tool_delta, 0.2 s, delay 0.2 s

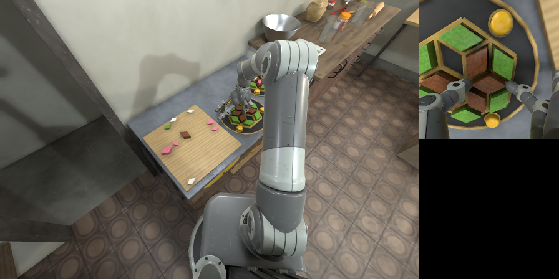R 163 747 668, -2 100 0, -98 -2 -21, 63, tips 0 -44 176, 30 114 166, 0 42 178, -30 114 165. Camera 783, 0 84 54, 100 0 0

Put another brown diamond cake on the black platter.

R500500491500500500503t500498500i500500500m500502500
